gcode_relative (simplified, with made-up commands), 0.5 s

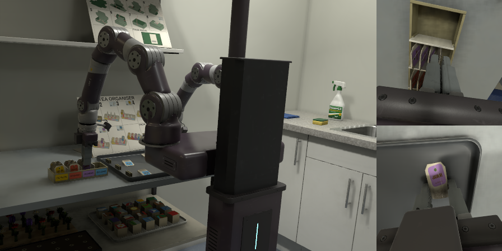R 560 -204 16, 0 0 -100, 13 -99 0, 31. L 429 289 65, 8 0 -100, -100 0 -8, 7. Base. Camera -887 774 475, 79 -58 -18, -58 -81 5

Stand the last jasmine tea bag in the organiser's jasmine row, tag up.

T1 G91 G1 X-0.2 Y30.2 Z46.7 A6.3 B-2.9 C12.7 S28.0
T2 G91 G1 X0.8 Y-1.7 Z26.4 A-1.1 B0.2 C2.8 S8.3
